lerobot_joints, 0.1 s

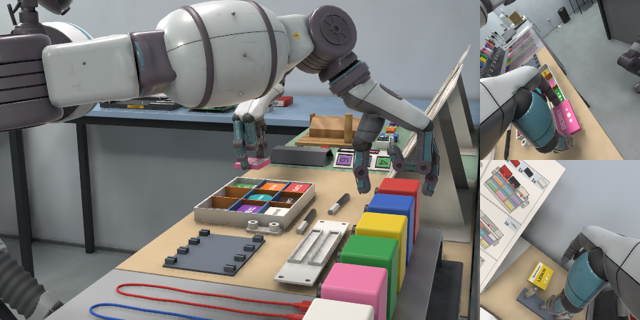R joints 135 37 -92 84 72 -66 45, 932 -134 127, 1 1 -100, 99 13 1, 50, tips 21 10 154, 21 106 155, 8 54 93. L joints -36 110 74 121 124 -61 -55, 575 220 65, 4 -2 -100, 10 100 -1, 41, tips 21 -15 153, 22 -99 155, 9 -54 84. Torso joints 293. Base. Camera 1042 -1148 406, -33 91 -23, 94 34 -2
{"right_j1.pos": 134.6, "right_j2.pos": 37.2, "right_j3.pos": -92.1, "right_j4.pos": 84.4, "right_j5.pos": 71.9, "right_j6.pos": -65.8, "right_j7.pos": 44.6, "right_grip.pos": 42, "right_thumb_x.pos": 21.2, "right_thumb_y.pos": 9.9, "right_thumb_z.pos": 153.5, "right_index_x.pos": 21.0, "right_index_y.pos": 106.3, "right_index_z.pos": 154.7, "right_middle_x.pos": 8.4, "right_middle_y.pos": 54.2, "right_middle_z.pos": 92.6, "left_j1.pos": -36.2, "left_j2.pos": 110.0, "left_j3.pos": 73.7, "left_j4.pos": 120.7, "left_j5.pos": 123.9, "left_j6.pos": -61.1, "left_j7.pos": -54.7, "left_grip.pos": 34, "left_thumb_x.pos": 21.5, "left_thumb_y.pos": -15.0, "left_thumb_z.pos": 153.1, "left_index_x.pos": 21.9, "left_index_y.pos": -98.7, "left_index_z.pos": 154.5, "left_middle_x.pos": 8.9, "left_middle_y.pos": -53.6, "left_middle_z.pos": 84.5, "t1.pos": 293.1, "forward.pos": 0.0, "left.pos": 0.0, "turn_left.pos": 0.0}

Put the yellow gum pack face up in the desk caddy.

{"right_j1.pos": 131.8, "right_j2.pos": 33.0, "right_j3.pos": -92.8, "right_j4.pos": 79.0, "right_j5.pos": 67.7, "right_j6.pos": -64.1, "right_j7.pos": 47.5, "right_grip.pos": 42, "right_thumb_x.pos": 21.4, "right_thumb_y.pos": 9.2, "right_thumb_z.pos": 153.5, "right_index_x.pos": 21.0, "right_index_y.pos": 106.2, "right_index_z.pos": 154.7, "right_middle_x.pos": 8.4, "right_middle_y.pos": 54.0, "right_middle_z.pos": 92.2, "left_j1.pos": -34.4, "left_j2.pos": 114.3, "left_j3.pos": 73.0, "left_j4.pos": 123.8, "left_j5.pos": 119.6, "left_j6.pos": -54.4, "left_j7.pos": -47.2, "left_grip.pos": 22, "left_thumb_x.pos": 22.5, "left_thumb_y.pos": -30.3, "left_thumb_z.pos": 152.1, "left_index_x.pos": 23.4, "left_index_y.pos": -84.4, "left_index_z.pos": 152.9, "left_middle_x.pos": 8.9, "left_middle_y.pos": -53.6, "left_middle_z.pos": 80.5, "t1.pos": 292.9, "forward.pos": 0.1, "left.pos": 0.1, "turn_left.pos": 0.0}
